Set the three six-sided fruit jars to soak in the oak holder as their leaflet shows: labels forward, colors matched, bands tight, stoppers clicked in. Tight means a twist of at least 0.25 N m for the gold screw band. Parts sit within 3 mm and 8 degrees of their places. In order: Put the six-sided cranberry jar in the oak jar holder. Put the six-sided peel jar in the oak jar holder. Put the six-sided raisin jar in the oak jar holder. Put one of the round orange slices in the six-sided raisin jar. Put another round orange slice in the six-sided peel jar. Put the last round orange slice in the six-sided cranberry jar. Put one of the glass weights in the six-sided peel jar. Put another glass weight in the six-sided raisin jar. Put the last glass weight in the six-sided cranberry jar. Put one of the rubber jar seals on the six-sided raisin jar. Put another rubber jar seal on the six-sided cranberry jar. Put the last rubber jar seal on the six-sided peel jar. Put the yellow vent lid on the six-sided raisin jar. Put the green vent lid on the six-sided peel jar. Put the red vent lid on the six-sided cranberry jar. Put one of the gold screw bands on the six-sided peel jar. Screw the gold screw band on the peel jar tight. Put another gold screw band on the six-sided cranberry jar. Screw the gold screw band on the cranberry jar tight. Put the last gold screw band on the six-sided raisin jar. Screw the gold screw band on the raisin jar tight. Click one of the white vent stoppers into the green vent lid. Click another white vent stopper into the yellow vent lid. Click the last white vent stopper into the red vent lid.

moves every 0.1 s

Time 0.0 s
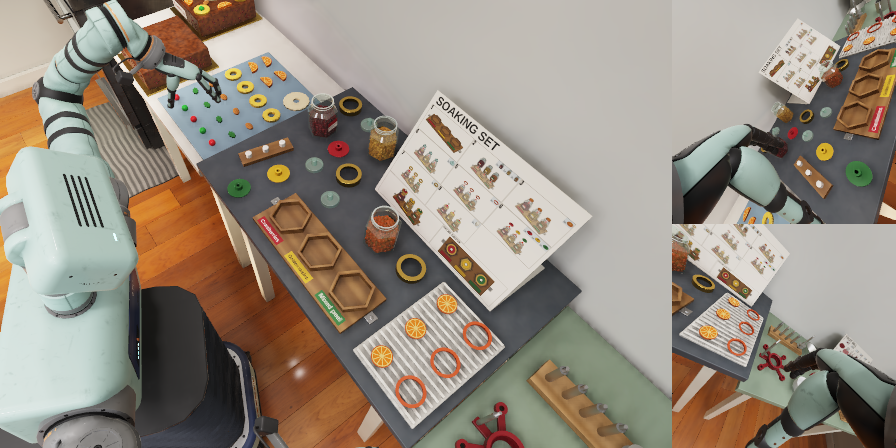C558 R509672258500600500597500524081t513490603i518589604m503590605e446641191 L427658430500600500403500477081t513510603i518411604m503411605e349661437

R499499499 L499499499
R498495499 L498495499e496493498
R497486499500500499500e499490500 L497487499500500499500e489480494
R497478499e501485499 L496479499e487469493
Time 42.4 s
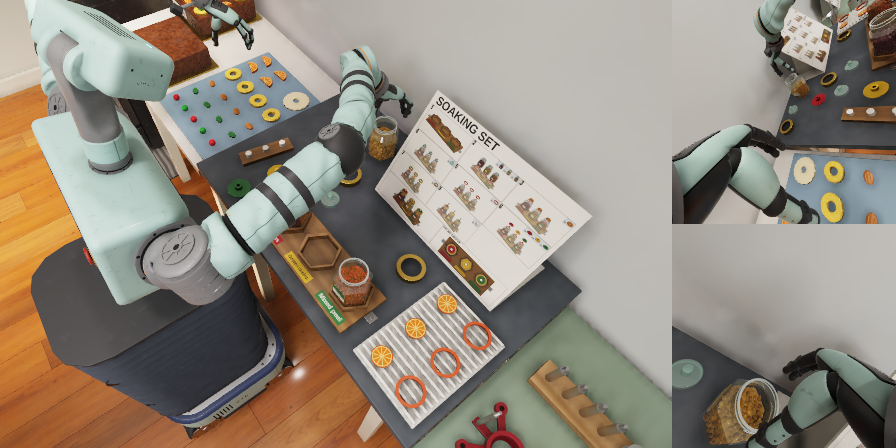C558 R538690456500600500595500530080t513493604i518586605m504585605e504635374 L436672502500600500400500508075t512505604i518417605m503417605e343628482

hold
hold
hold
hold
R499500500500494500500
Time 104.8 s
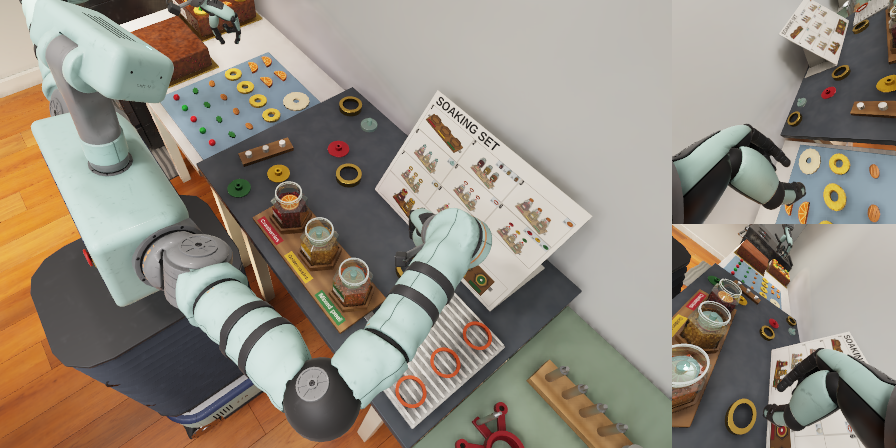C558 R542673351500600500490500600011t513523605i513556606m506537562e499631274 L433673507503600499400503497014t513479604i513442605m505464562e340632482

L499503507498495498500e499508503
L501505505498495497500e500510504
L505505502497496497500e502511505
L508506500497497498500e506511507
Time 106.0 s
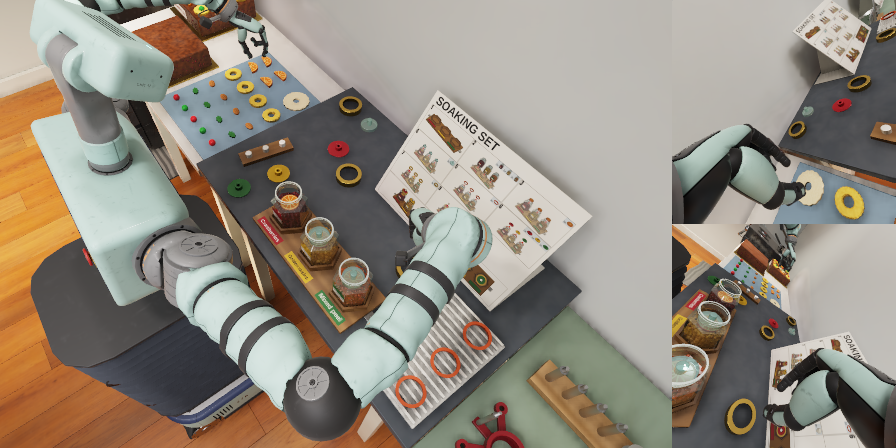C558 R542672352501600500490500600011t513523605i513556606m506537562e499631274 L452681503508599488401507492014t513479604i513442605m505464562e354641491

L520496486502503502500e523494506
L518495487503503502500e521491504
L515495489504503502500e518488502
L512493490504502502500e516488501
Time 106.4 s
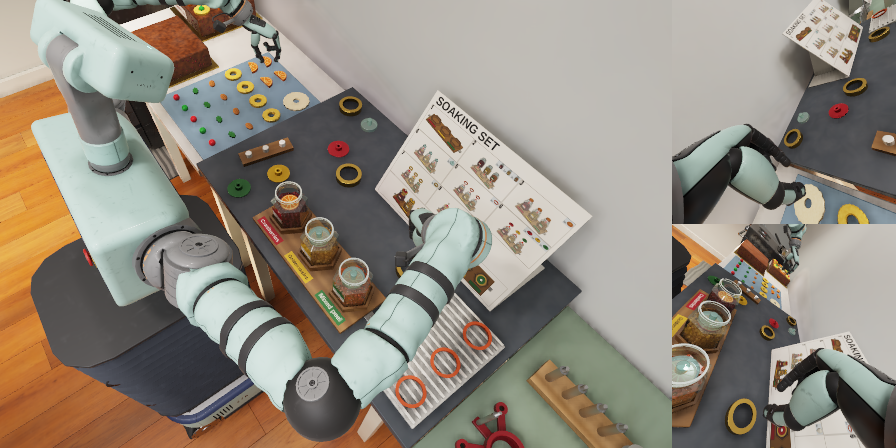C558 R542673351500600500490500600011t513523605i513556606m506537562e499631274 L460680498504600492400504497014t513479604i513442605m505464562e362637493

L510492492504502502500e514487500
L508494493504501501500e513486499
L506494495504501501500e510489499
L504494496503501501500e510491499
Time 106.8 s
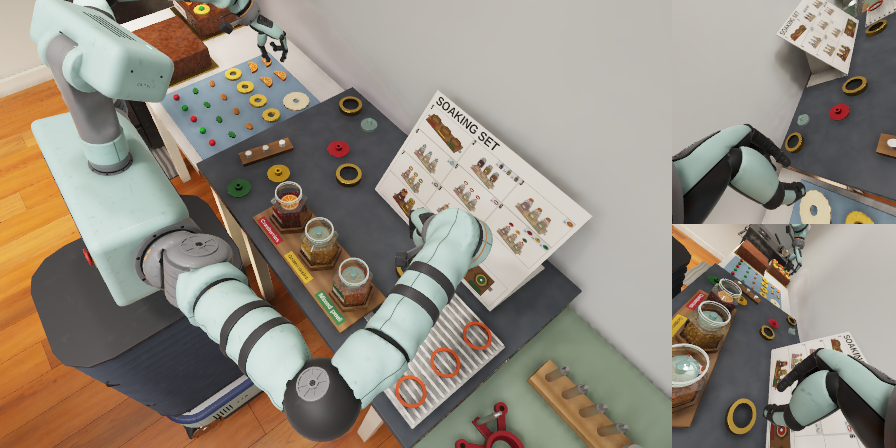C558 R542672351500600500490500600011t513523605i513556606m506537562e498630274 L464677495501600498400501499014t513479604i513442605m505464562e367631492

L502496497502500501500
L501497498
L500497499501500500500
hold
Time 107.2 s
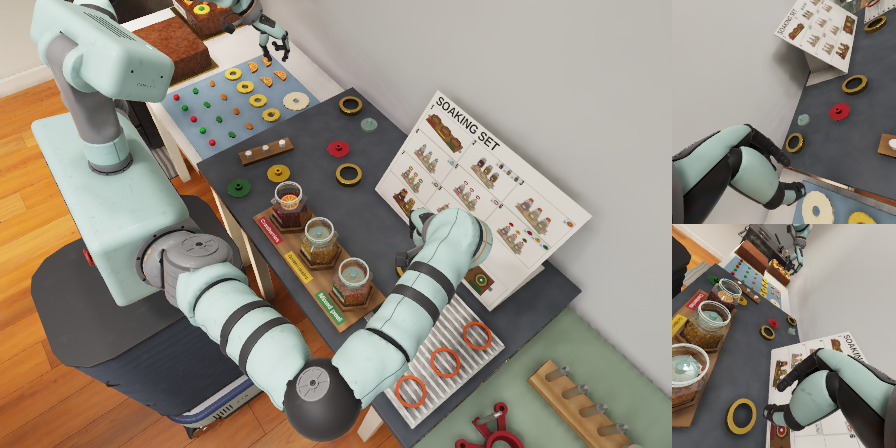C558 R542672351500600500490500600011t513523605i513556606m506537562e499630274 L465676494500600500400500499014t513479604i513442605m505464562e369629492

hold
hold
L504501499
L510504497
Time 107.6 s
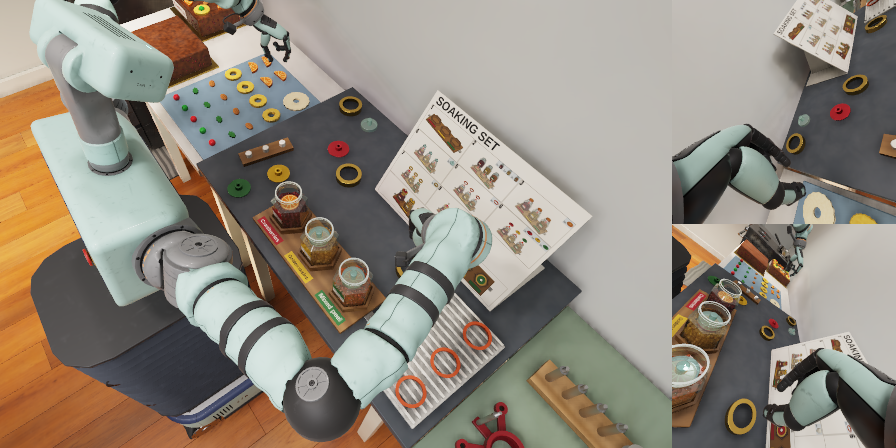C558 R542672351500600500490500600011t513523605i513556606m506537562e499630274 L467677494500600500400500499014t513479604i513442605m505464562e369629492

L518509496
L526512495500499500500
L534516493500498500500
L541520491e545507500
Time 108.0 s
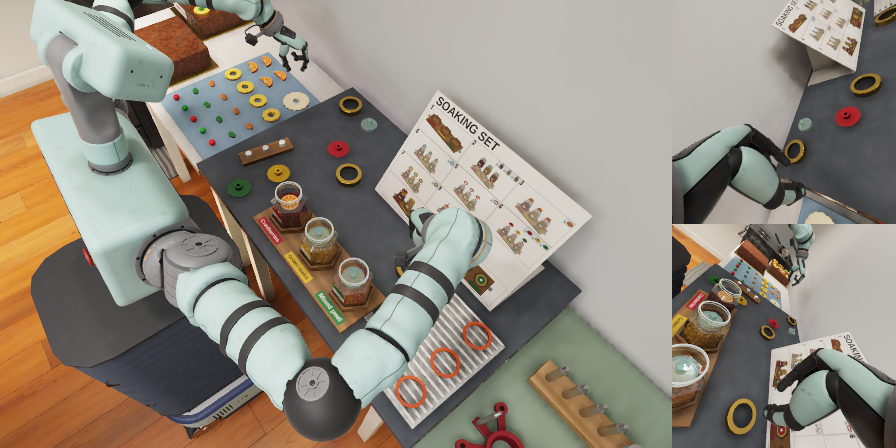C558 R542672351501600500490500600011t513523605i513556606m506537562e499630274 L480683492499600500400499497014t513479604i513442605m505464562e381632493

L544522490500498499500
L545522491501498499500
L545522491501498499500
L545522490500498499500
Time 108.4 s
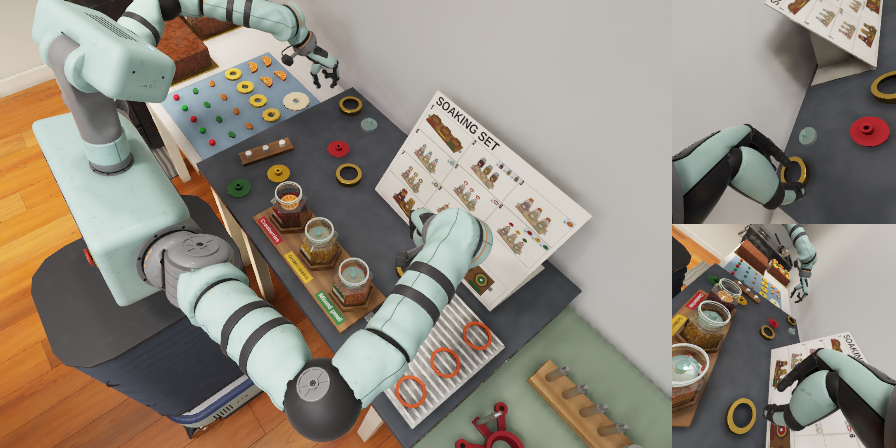C558 R542672351500600500490500600011t513523605i513556606m506537562e498631274 L500694488499600499400499495014t513479604i513442605m505464563e402637491

L545522490500498499500
L545522491501498499500
L544521491501498499500
L541520491501498499500
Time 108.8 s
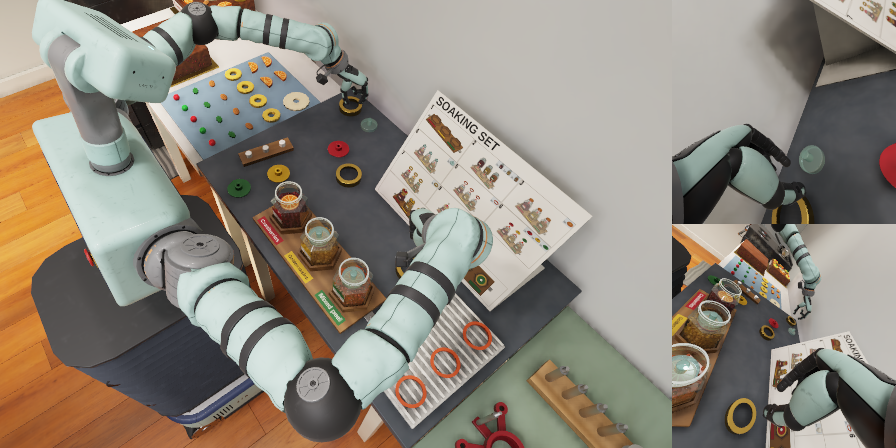C558 R542672351500600500490500600011t513523605i513556606m506537562e498631274 L520704484499600499400498492014t513479604i513442605m505464563e422646482

L532518493
L524516495501499498500
L514513497
L505510499501499499500
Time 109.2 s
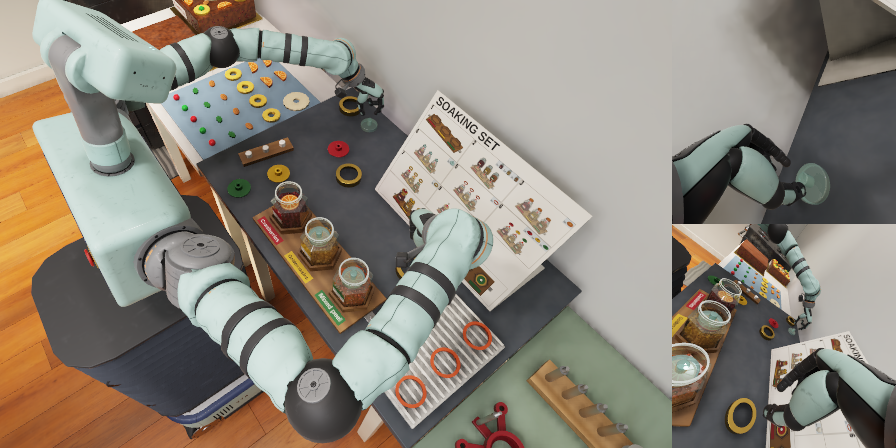C558 R542673351500600500490500600011t513523605i513556606m506537562e498631274 L530711482499600500400499491014t513479604i513442605m505464563e434654473

L501505500
hold
hold
hold
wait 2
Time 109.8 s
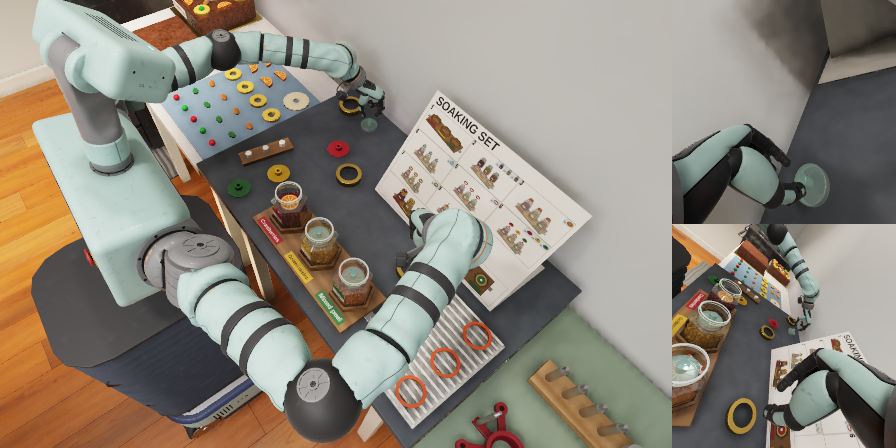C558 R542673351500600500490500600011t513523605i513556606m506537562e498631274 L530712482500600500400500491014t513479604i513442605m505464563e435655472

L497497500
hold
L498498500
hold
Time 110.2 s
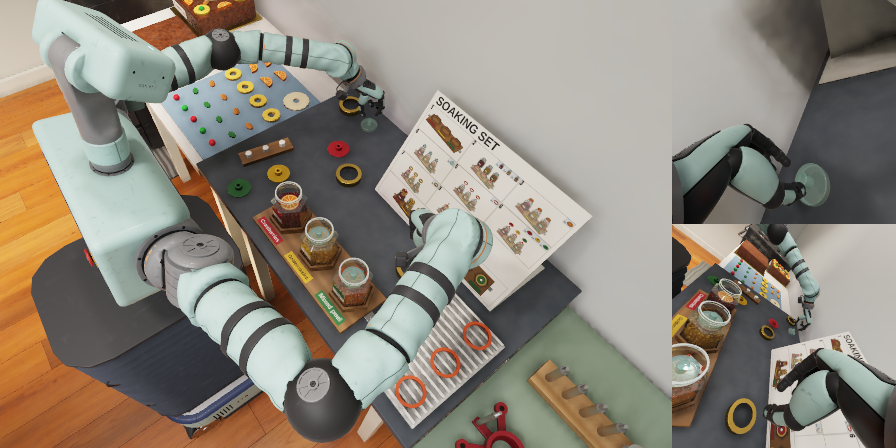C558 R542672351500600500490500600011t513523605i513556606m506537562e498631274 L530712482500600500400500491014t513479604i513442605m505464563e435655472

hold
L497503500
L497507500
L497508500
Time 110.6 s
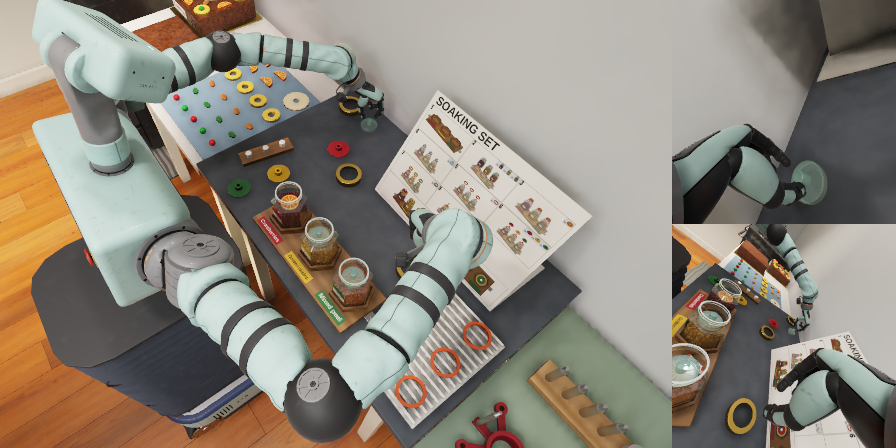C558 R542672351500600500490500600011t513523605i513556606m506537562e498631274 L530714482500600500400500491014t513479604i513442605m505464563e435656472

L498508500
L498506500
L498503500
L498501500
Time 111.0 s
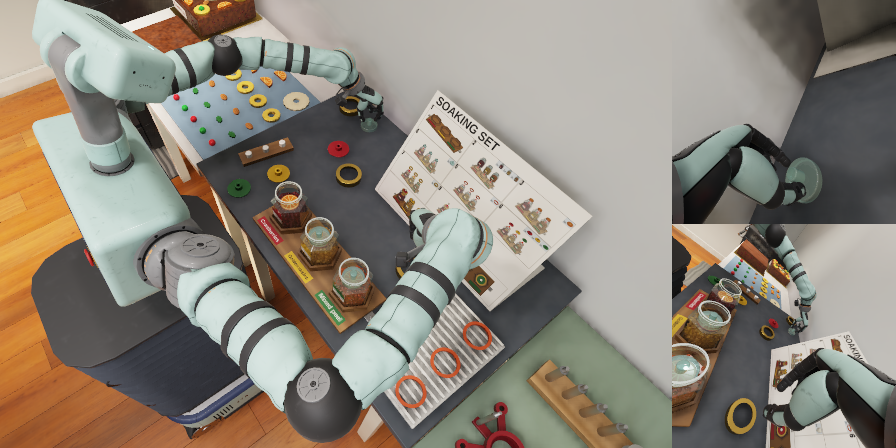C558 R542672351500600500490500600011t513523605i513556606m506537562e498631274 L530717482500600500400500491014t513479604i513442605m505464563e435658471

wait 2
Lt500497500i500502500
Lt500494500i500504500
Li500504500
Lt500495500i500504500
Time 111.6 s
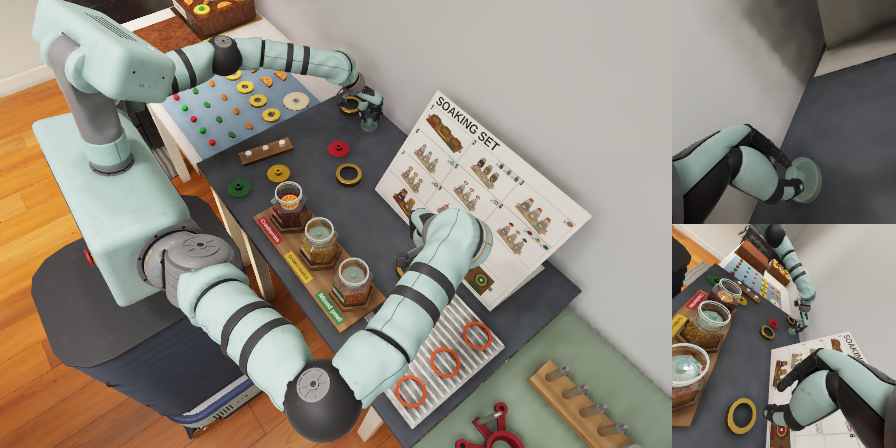C558 R542672351500600500490500600011t513523605i513556606m506537562e498631274 L530717482500600500400500491007t513474604i513446605m505464562e435659471

Lt500496500i500505500
Lt499496500
Lt500499500i500501500
Lt500495498i501505498m500500499
Lt501491497i502509497m500500497
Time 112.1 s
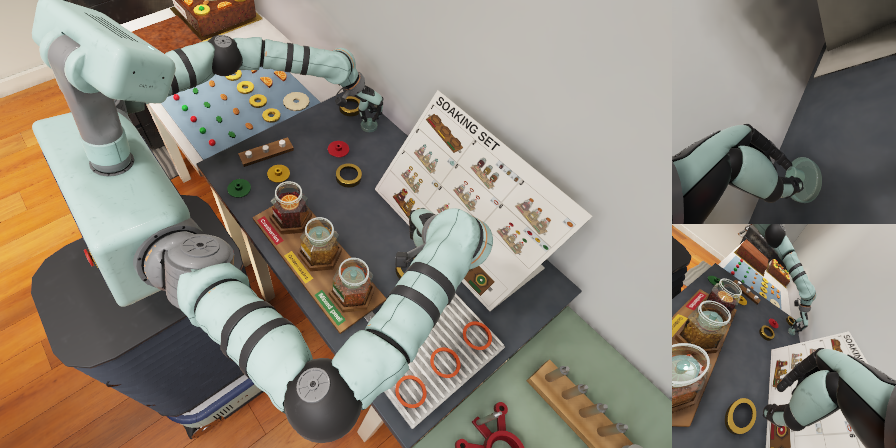C558 R542672351500600500490500600011t513523605i513556606m506537562e498631274 L530717482500600500400500491005t513473605i513447606m505464562e435659471

Lt501489496i502510496
Lm500500497
L498494499i501510497m500500497
L497489499
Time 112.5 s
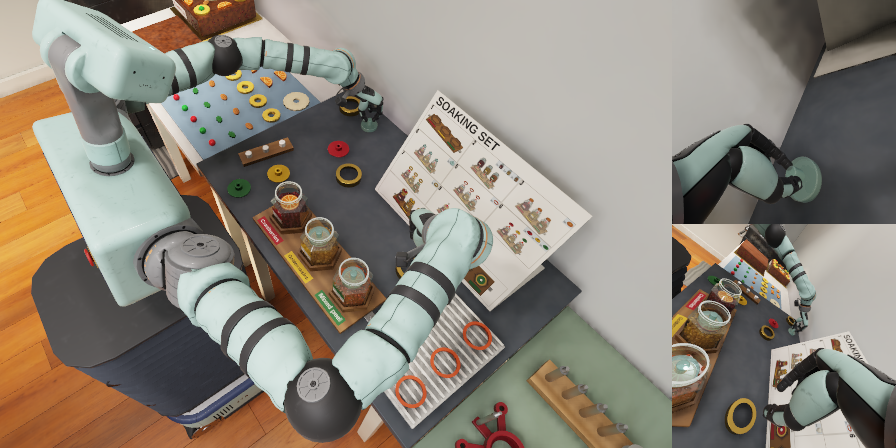C558 R542673351500600500490500600011t513523605i513556606m506537562e498631274 L530717482500600500400500491003t513472604i513448605m505463559e435658471

L497483499m500500497e500489501
L496478497e498485502
L491478488499502500500e492482507
R498498500 L484478478499503500500m500500498e487480513
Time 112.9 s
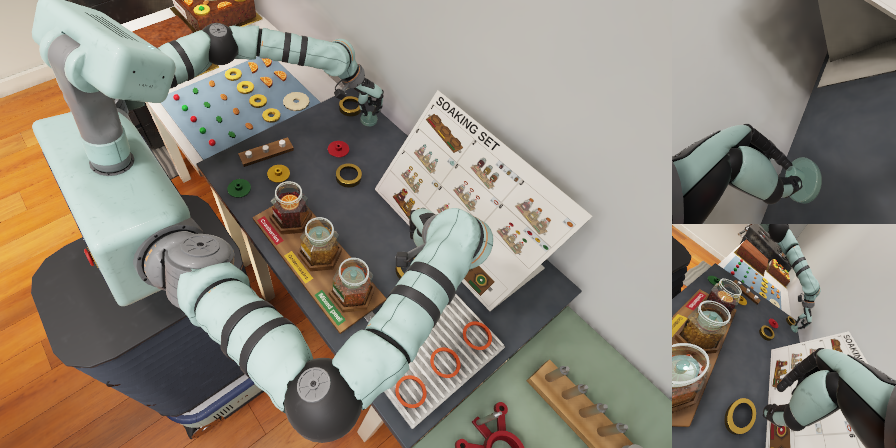C558 R542672351500600500490500600011t513523605i513556606m506537562e498630274 L529709480500600500400500492003t513472604i513448605m506463556e433651474

L478481469500504500500e483479515
L475483463500505500500e484477512
L473483460499505500500m500499498e487476508
L473482458499505501500
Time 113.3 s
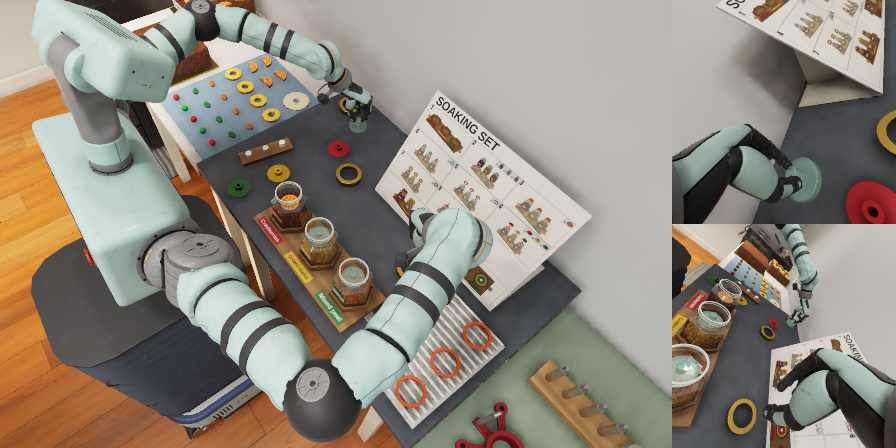C558 R542672351500600500490500600011t513523605i513556606m506537562e498630274 L519702465501600500400501498003t513472604i513448605m506463554e425640480

L472482457499506501500
L472483458500506501500
L472483459500506500500
L472483458499506500500
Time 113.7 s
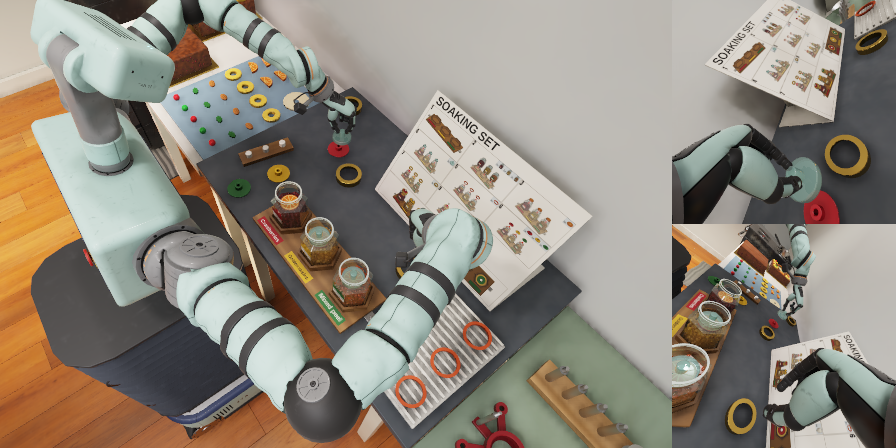C558 R542672351500600500490500600011t513523605i513556606m506537562e498630274 L507695446501600501400501507004t513472604i513448605m506462553e420631481

L473482458499506501500
L473482457499505501500
L473483457499505501500
L472483458500506501500e502480489
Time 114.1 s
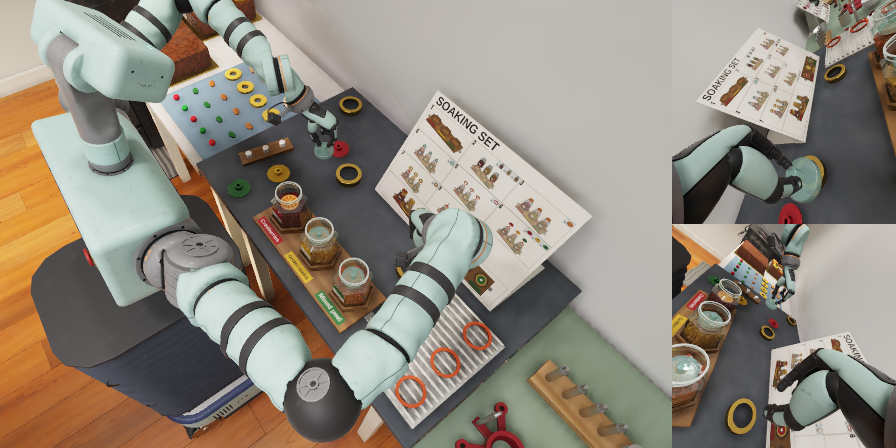C558 R542672351500600500490500600011t513523605i513556606m506537562e498630274 L496688428500600500401500514004t513472604i513448605m506462553e419623479

L472483458500506500500
L473484458500506500500
L474488459499506501500
L475494461499505501500
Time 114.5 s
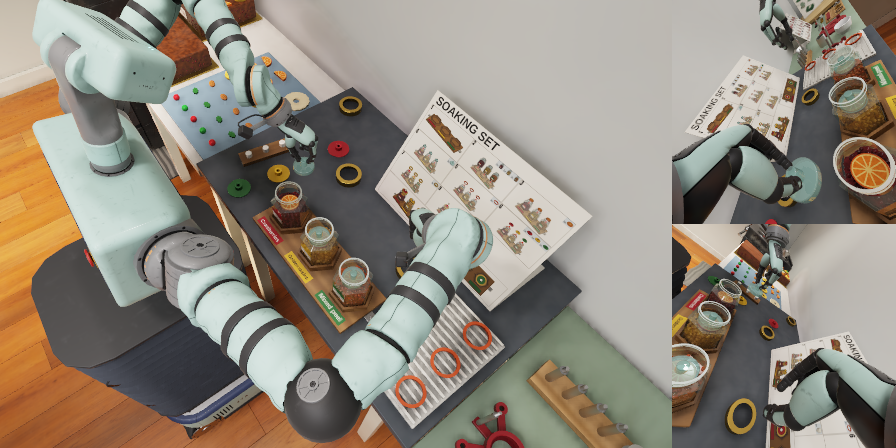C558 R542672351500600500490500600011t513523605i513556606m506537562e498631274 L484682410500600500403500523004t513472604i513448605m506462553e420615473

L478498467500504500500
L483501475500504500500
L489504484
L493505492
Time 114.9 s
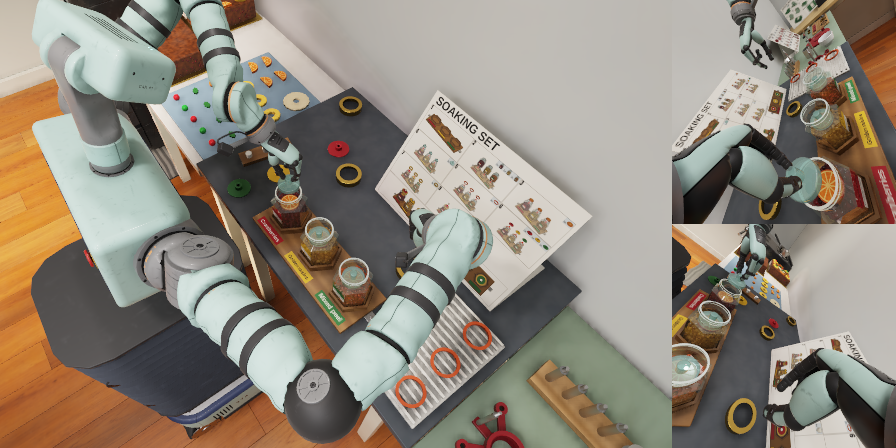C558 R542672351500600500490500600011t513523605i513556606m506537562e499631274 L477683398500600500404500528004t513472604i513448605m506462553e425613468

L496503497499501500500
hold
hold
hold
hold
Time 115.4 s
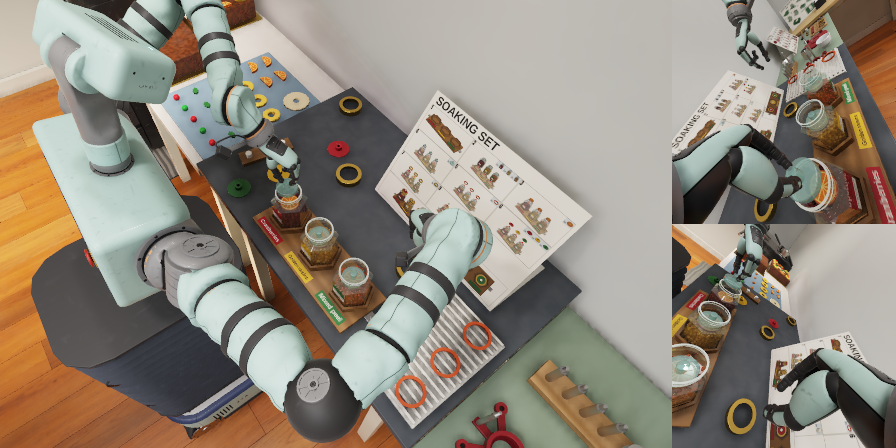C558 R542672351500600500490500600011t513523605i513556606m506537562e498631274 L477684397500600499404500529004t513472604i513448605m506462553e425614468

hold
L499499501
hold
hold
L499499500
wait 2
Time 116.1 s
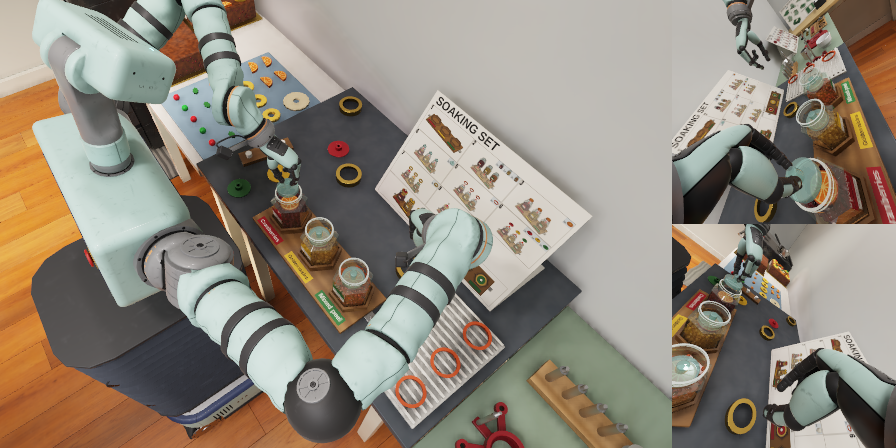C558 R542672351500600500490500600011t513523605i513556606m506537562e498631274 L477685397500600499404500529004t513472604i513448605m506462553e425614468

L498501500
L498505500501499500500
L498510500
L499515500500500500500
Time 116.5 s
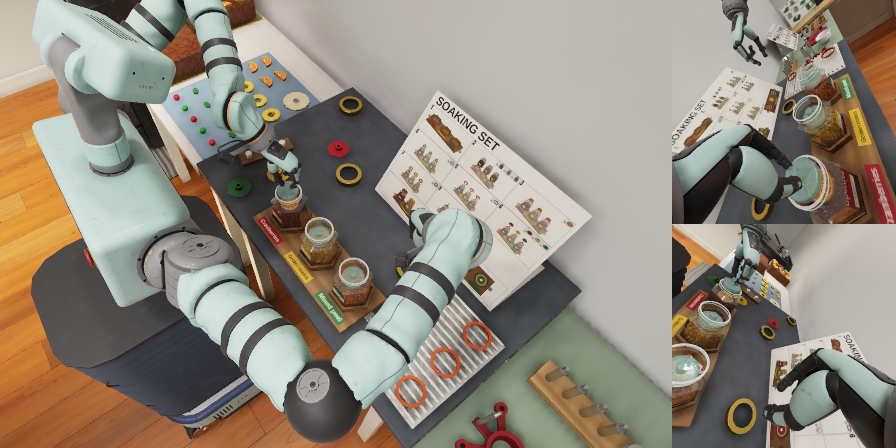C558 R542672351500600500490500600011t513523605i513556606m506537562e498631274 L477688397500600500404500528004t513472604i513448605m506462553e427615467

L499517500
L498516500
L498513500
L498509500t501493498i501508497
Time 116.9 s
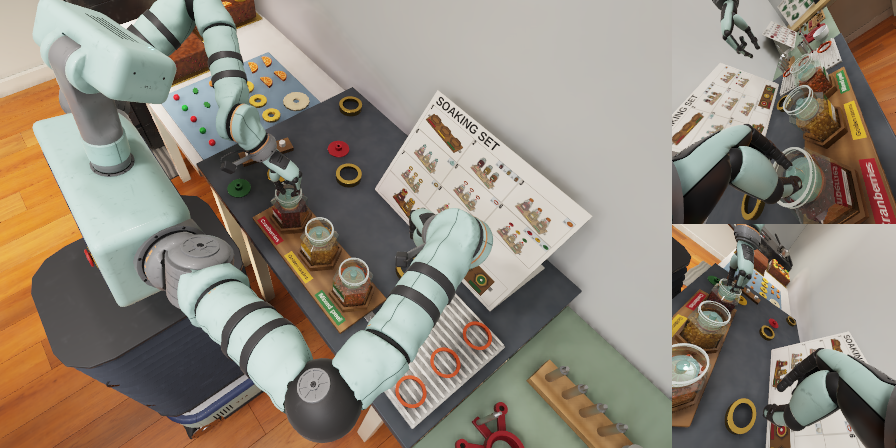C558 R542672351500600500490500600011t513523605i513556606m506537562e498631274 L477696397500600500404500528004t513472604i513448605m506462553e430621468

L498505500t500498499i500503499
Lt500501500i500499500
Lt500501500
L499499500t500501500i500498500
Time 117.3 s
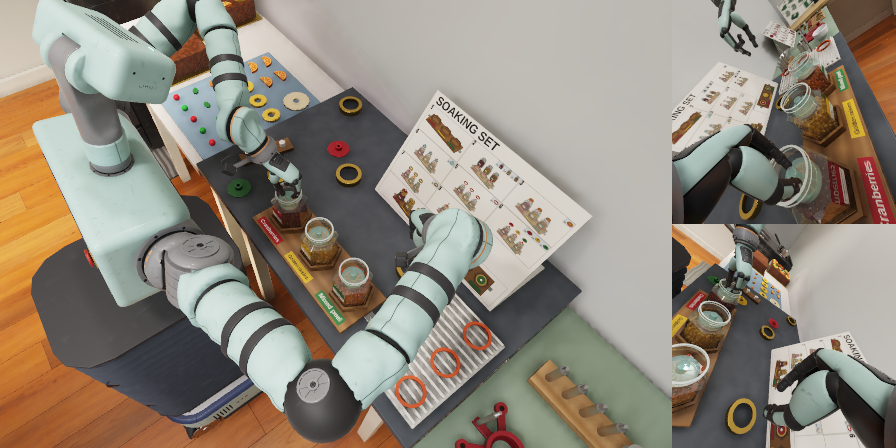C558 R542672351500600500490500600011t513523605i513556606m506537562e498631274 L477697397500600500404500528007t513474604i513447605m506462553e431623468

Lt500502500i500498500
Li500498500
hold
Rt500496501i500504501m499500504
Rt499486502i501514502m499504519 Lt501502500
Rt500475500i503525500m498522536 Li500498500
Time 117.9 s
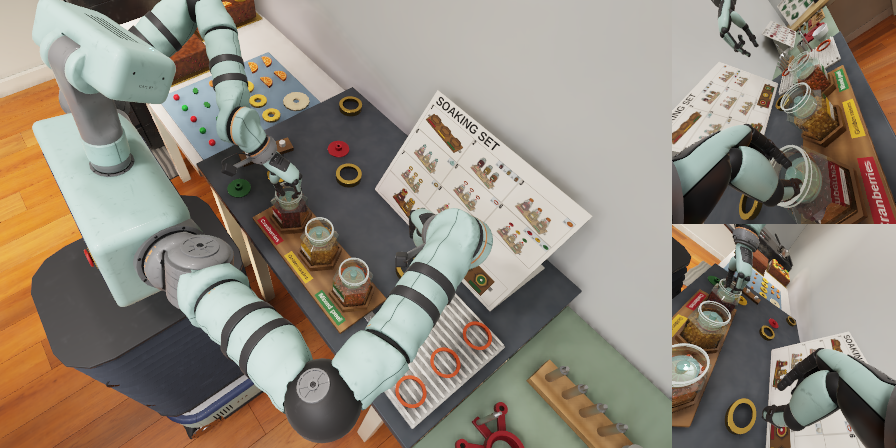C558 R542672351500600500490500600017t513519606i513561607m505536568e498631274 L477697397500600500404500528008t513474604i513446605m506462553e431623468

Rt500471498i507527498m498543538 Li500497500
Rt500478497i506520497m499545524
Ri505510498m502534508 Lt500503500i499497501
Ri502503499m502518500 Li499496501
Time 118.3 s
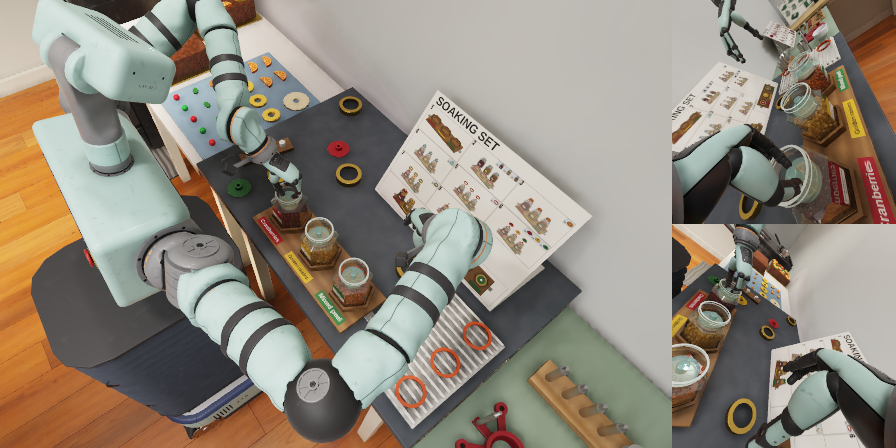C558 R542672351500600500490500600081t512491604i519588605m503582606e499631274 L477697397500600500404500528008t513474604i513446605m506462553e431623468

hold
R499499500t500502501i500498501m501496500 L499498501
R503502497500502500500t500508501i500493501m501495500 L499494501t500503501
R507505494500504500500t500510501i500493501m500495500 L498488501
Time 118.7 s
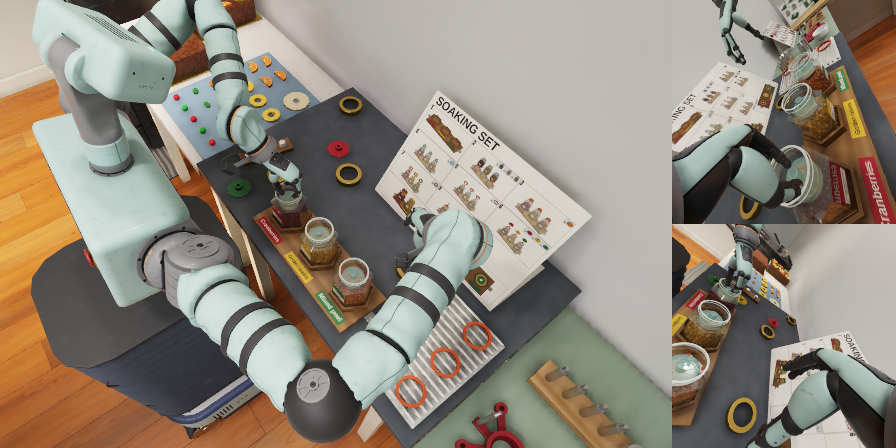C558 R543673351500600500491500600081t512492604i520587605m505585605e498631274 L477696398500600500404500528011t513476604i513444605m506462553e430622468

R513510489500506499500t500504501i500496500m500495500 L497479502t500500501
R520515484500509498500t500502500i500501499m500495500 L495473508i500501500m500501504
R526521479500512498500t500501500i500503498 L489478522500501500500t500499500m500502506
R531525475500513498500i500503498 L484485537500502500500m500501506
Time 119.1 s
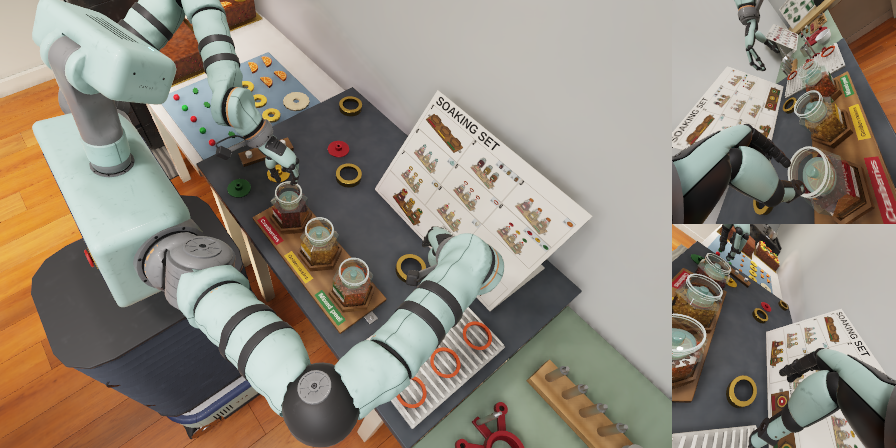C558 R552681344502600500505500600068t512498605i520579607m505579605e498632273 L475687402500600500404500529011t513477605i512443606m506464556e422616472

R534526474500514498500t500501499i500504498 L481490545500502500500
R535528474499515498500t500501500i501504498 L480492548500502500500m500499503e449502528
R535528473499516498500t500502500i501507498m500498500 L480492548500502501500m500500502
R534528472499515497500t500506501i500504499m500496500e510509507 L480493548501502501500
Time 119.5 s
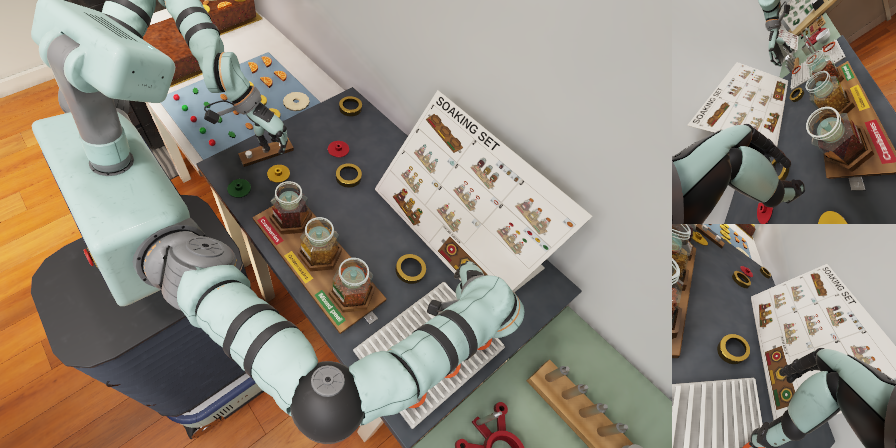C558 R568693332503600499526500596067t512499605i520580607m505579605e500635274 L467683423500600499405501532010t513477604i512444606m506464560e400617485

R533528473499514497500t500501500i500503498m500500501e512511509 L479493547m500500502
R530527477499513498500i500501499m500501500 L479493548500502501500
R519529485499509498500i500502499 L480493549500502501500t499501500
R508528494499505498500i501503498 L480493549501502501500
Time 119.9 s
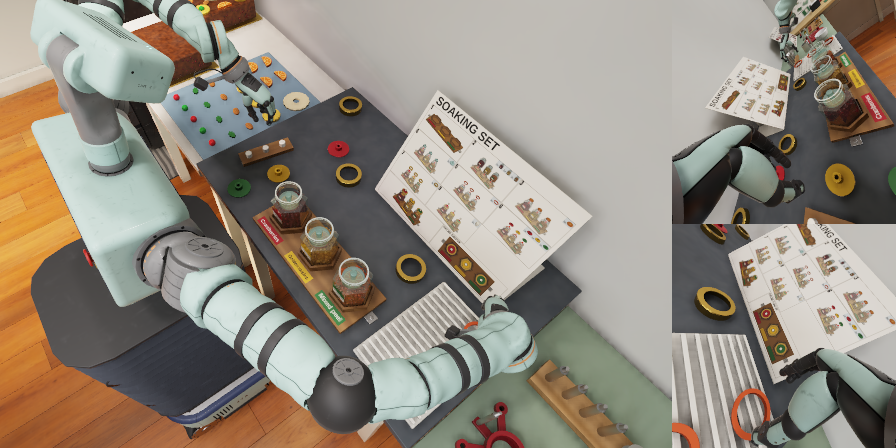C558 R580707322505600498543500590065t512501605i519579607m505578605e505640277 L459680443500600499406501534010t513477604i512444606m506464562e375621490

R502521498i501503498 L479492548
R499513500i501503498 L479492548500502500500
R498505500t500503500i500506498m500498500 L479493548500502500500
R499500500t500499500m500501500 L479493548500502501500
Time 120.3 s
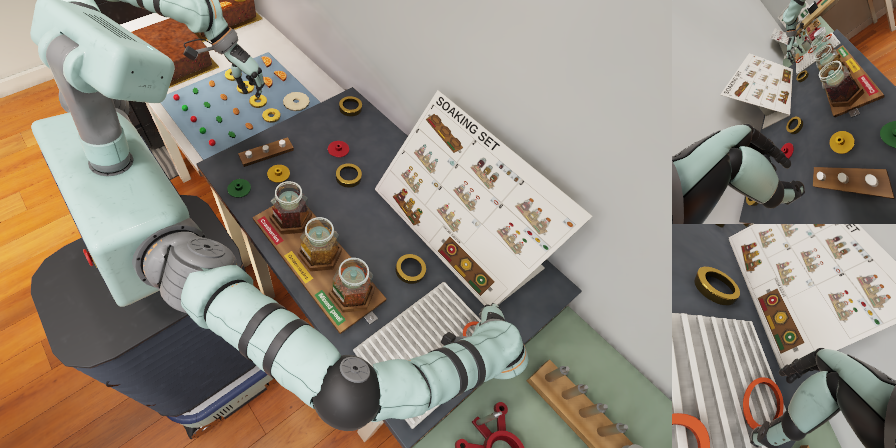C558 R581714322505600497545500589065t512501605i520579607m505578605e506643278 L450677464501600499407501537011t512477604i512444606m506464562e358626488

Rt500499500i500503498m500501500 L480493548501502501500
Ri500502499m500501500 L480493548501502501500
Ri500502499 L481493546
Ri500503498 L482493542500501501500
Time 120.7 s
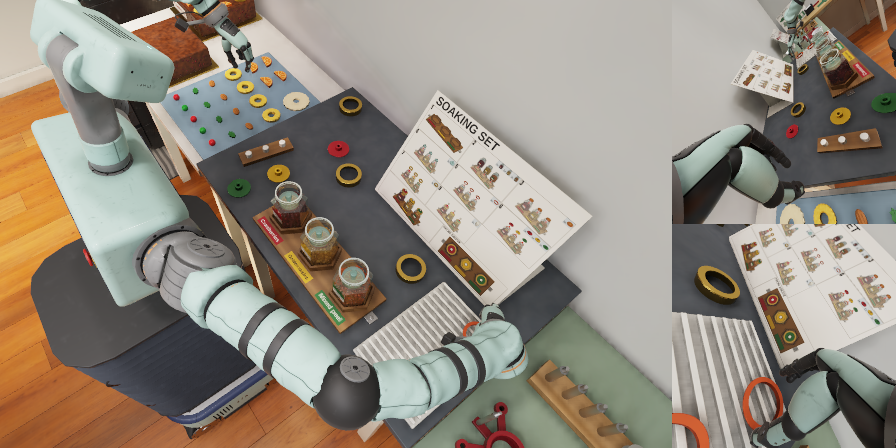C558 R581714322506600497545500589066t512500605i519579607m505579605e506643278 L442674485500600500408500539011t512477604i512444606m506464562e350628486

Ri500503498 L485494536
Rt500501500i501507498m500499500 L487495528501501500500
Rt501505501i500505499m500497500 L491496520501501500500
Rt501510501i500503500m500495500 L494497512
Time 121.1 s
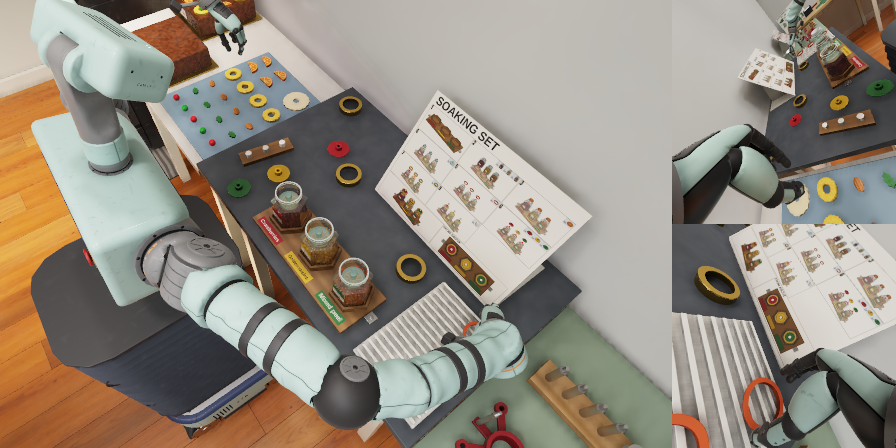C558 R581714322506600497545500589066t512501605i520582607m505578605e506643278 L437672498500600500409500541011t512477604i512444606m506464562e348628485

Rt501511500i500499500m500495500 L496498506
hold
Rt500492499i501501499m500504500
Ri500500499
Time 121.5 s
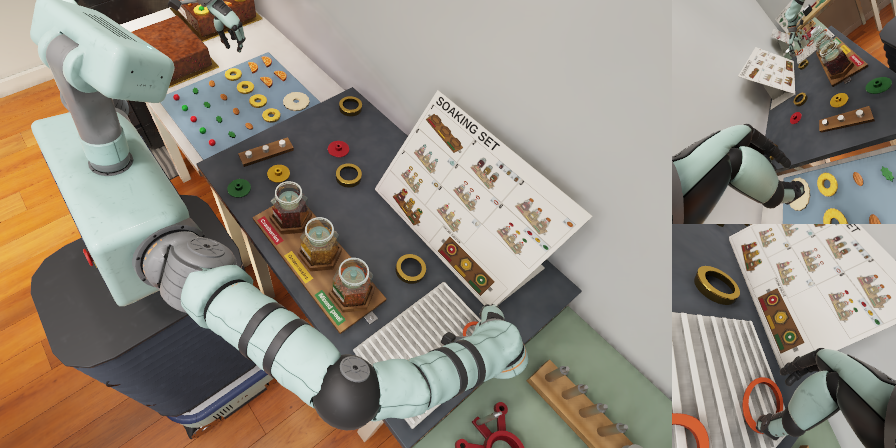C558 R581714322506600497545500589055t513510605i520581606m505574605e506643278 L436672499500600500409500541011t512477604i512444606m506464562e348628485

Ri500499499
Ri500498500
R498498500i500498500
R498498501
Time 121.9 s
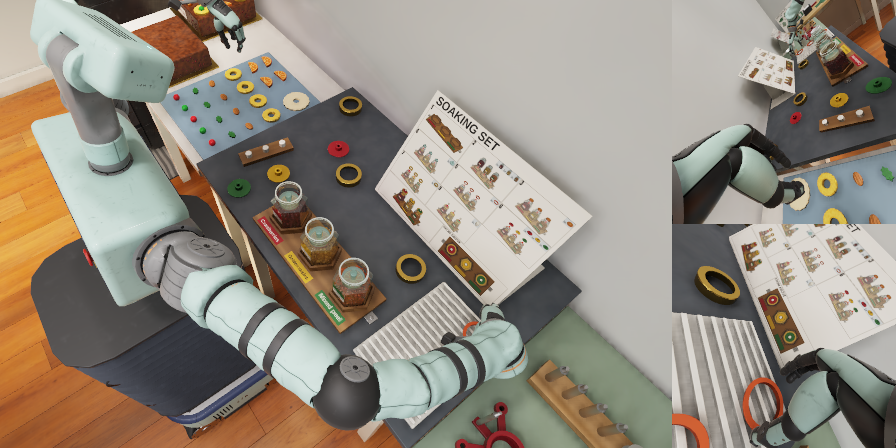C558 R581714322506600497545500590066t513500605i520579606m505578605e506643278 L436672499500600500409500541011t512477604i512444606m506464562e348628485

hold
hold
hold
R499502500
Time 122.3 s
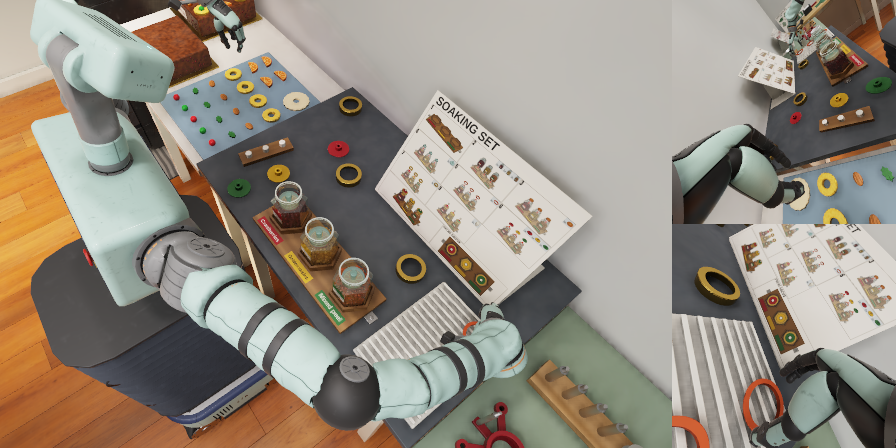C558 R581714322506600497545500589066t513500605i520578606m505578605e506643278 L436672499500600500409500541011t512477604i512444606m506464562e348628485

R498506500
R498508499
R499508499
R499505500
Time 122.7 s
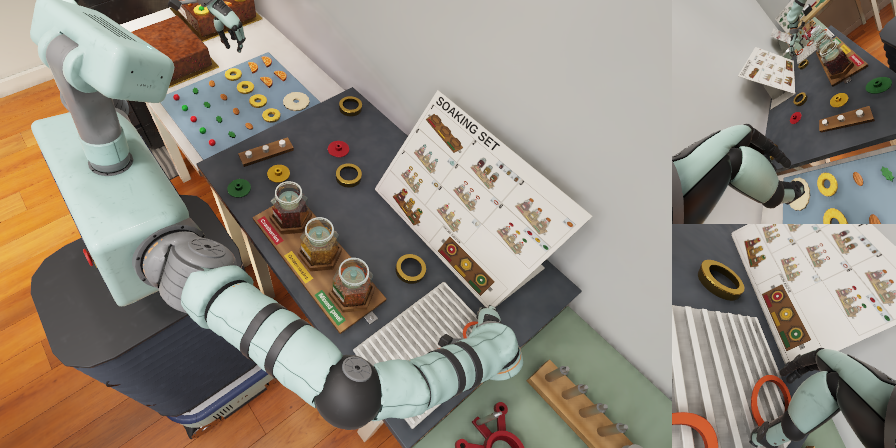C558 R581718322506600497545500589066t513500605i520578606m505578605e507645279 L436672499500600500409500541011t512477604i512444606m506464562e348628485

R499503500
hold
hold
Rt500503500i500499500m500497500
Rt500505500i500494500m500495500
